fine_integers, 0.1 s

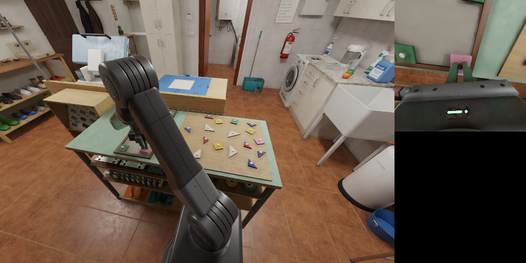R 387 426 55, 0 0 -100, 23 -97 0, 12. Base. Head 11 42. Camera -87 19 666, 73 14 -67, 20 -98 0
38697,42621,5506,-31166,-3594,12,1214,0,0,0,1975,7316

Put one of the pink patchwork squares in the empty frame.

38667,42592,5233,-31171,-3596,11,14,-1,6,0,1970,7316
